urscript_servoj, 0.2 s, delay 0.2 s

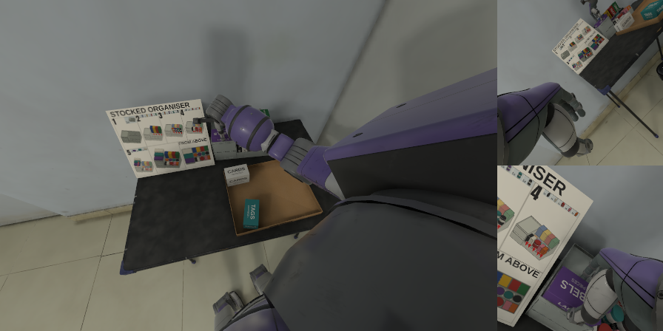R joints 43 23 -28 77 6 -74 49, 574 -253 903, 0 0 -100, 88 -47 0, 33, tips 14 14 124, 15 80 125, 7 45 62, -10 43 56. L joints -32 20 52 104 90 -68 -86, 176 455 881, 27 3 -96, -81 54 -21, 40, tips 15 -19 124, 24 -74 125, 6 -75 125, -10 -40 66. Torso joints 532. Base. Head -35 55. Camera 72 -41 1417, 47 -33 -82, -57 -82 0
servoj([0.7547, 0.3929, -0.4890, 1.3369, 0.1005, -1.2890, 0.8612]) # right
rq_move(167) # right
set_thumb([0.014, 0.014, 0.124]) # right
set_index([0.015, 0.080, 0.125]) # right
set_middle([0.007, 0.045, 0.062]) # right
set_ring([-0.010, 0.043, 0.056]) # right
servoj([-0.5612, 0.3510, 0.9032, 1.8161, 1.5669, -1.1868, -1.4946]) # left
rq_move(148) # left
set_thumb([0.015, -0.019, 0.124]) # left
set_index([0.024, -0.074, 0.125]) # left
set_middle([0.006, -0.075, 0.125]) # left
set_ring([-0.010, -0.040, 0.066]) # left
set_torso([0.532])
set_base([0.000, 0.000, 0.0000])
set_head([-0.6098, 0.9610])

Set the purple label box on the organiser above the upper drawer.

servoj([0.7499, 0.3928, -0.4894, 1.3406, 0.0988, -1.2896, 0.8640]) # right
rq_move(153) # right
set_thumb([0.015, 0.010, 0.124]) # right
set_index([0.015, 0.084, 0.125]) # right
set_ring([-0.010, 0.042, 0.056]) # right
rq_move(149) # left
set_thumb([0.015, -0.020, 0.124]) # left
set_base([0.000, 0.000, -0.0002])
